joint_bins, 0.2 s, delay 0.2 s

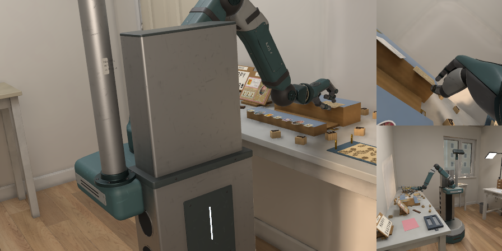R joints 91 38 114 -51 0, 59 -664 884, -2 -68 -74, -1 -74 68, 6, tips 15 31 124, 15 61 125, 6 44 74. Torso joints 527. Base. Camera -936 533 1283, 81 -52 -28, -55 -83 -8

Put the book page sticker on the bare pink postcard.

128 131 123 130 128 17 128 128 128 128 128 128 128 128 128 128 128 128 128
